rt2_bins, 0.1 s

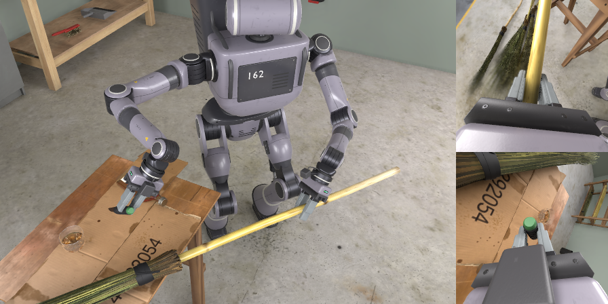R 474 -573 876, 12 -64 -76, 0 -76 64, 24. L 560 -42 740, 28 -58 -77, -96 -11 -26, 29. Camera 1305 -569 1765, -71 26 -65, 33 94 1

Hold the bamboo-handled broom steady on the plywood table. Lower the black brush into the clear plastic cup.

0 126 119 130 131 116 119 255 128 128 128 128 128 128 203
